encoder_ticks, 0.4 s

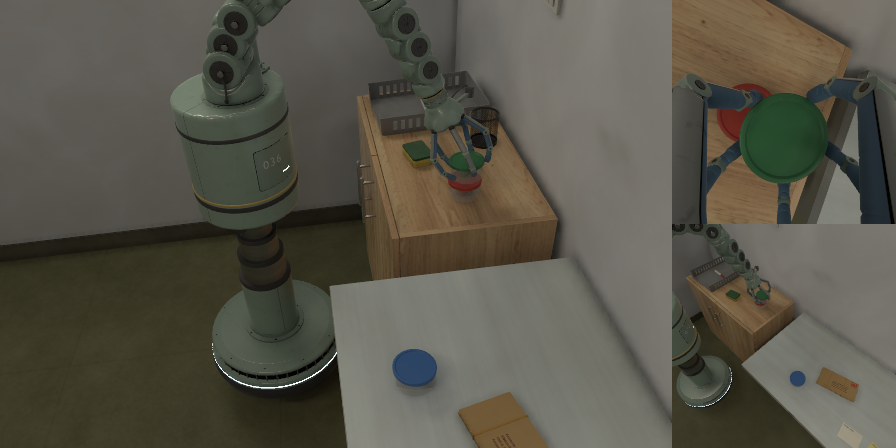R joints -34 17 6 26 132 -2 -34, 531 290 919, 34 22 -91, 28 -95 -12, 80, tips 0 -47 191, 47 -15 191, 26 36 191, -28 38 191, -44 -14 192. Torso joints 230. Camera 1187 -893 1797, -55 57 -62, 76 64 -8
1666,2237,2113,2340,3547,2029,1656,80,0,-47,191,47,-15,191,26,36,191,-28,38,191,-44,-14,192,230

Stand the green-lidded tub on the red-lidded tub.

1643,2246,2080,2340,3568,2040,1705,65,0,-36,190,29,-13,188,21,27,190,-20,24,188,-27,-11,188,230
